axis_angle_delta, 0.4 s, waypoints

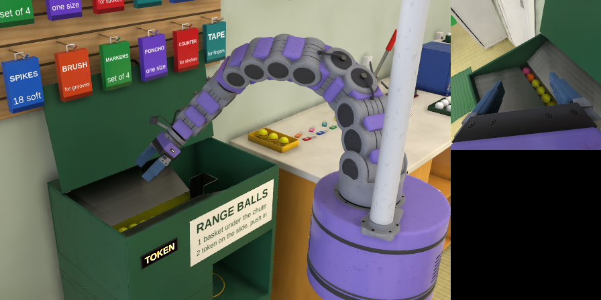R 707 62 1110, 50 56 -66, 75 -66 0, 94. Base. Camera -182 1231 1850, 42 -81 -42, -89 -46 1

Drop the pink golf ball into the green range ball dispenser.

position: -0.9 -0.9 1.2; rotation: -0.07 0.82 0.57 0.8
base: 0.0 0.0 0.0
